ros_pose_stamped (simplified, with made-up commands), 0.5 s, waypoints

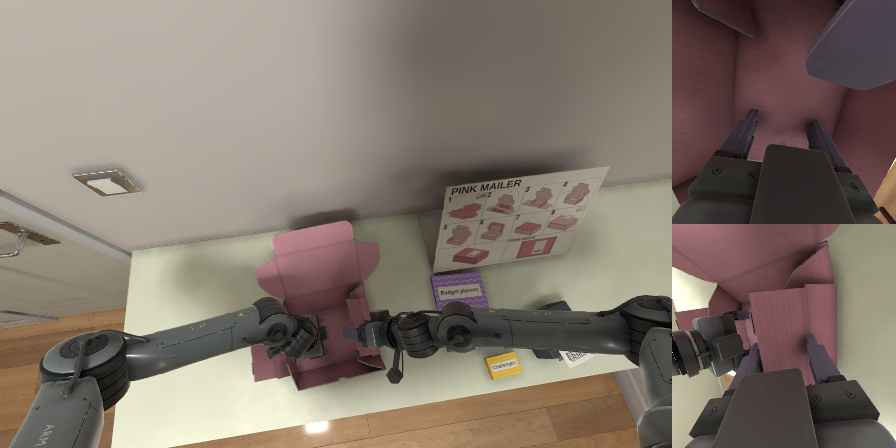R 260 -79 98, 22 48 -85, 7 -88 -48, 60. L 267 24 17, 0 -20 -98, -100 -1 0, 72. Base. Head -12 68. Camera 216 -12 927, 37 -8 -92, -21 -98 0
right_pose: {position: {x: 0.2600, y: -0.0785, z: 0.0983}, orientation: {x: -0.962, y: -0.007, z: -0.115, w: 0.248}}
right_gripper: {position: 0.0602}
left_pose: {position: {x: 0.2666, y: 0.0241, z: 0.0172}, orientation: {x: 0.706, y: -0.701, z: 0.072, w: 0.071}}
left_gripper: {position: 0.0718}
base: {forward: 0.0000, left: 0.0000, turn_left: 0.000}
head: {pan: -0.208, tilt: 1.179}

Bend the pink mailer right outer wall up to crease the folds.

right_pose: {position: {x: 0.2594, y: -0.1516, z: 0.1197}, orientation: {x: -0.961, y: -0.006, z: -0.112, w: 0.254}}
right_gripper: {position: 0.0722}
left_pose: {position: {x: 0.2645, y: 0.0230, z: 0.0102}, orientation: {x: 0.706, y: -0.700, z: 0.074, w: 0.074}}
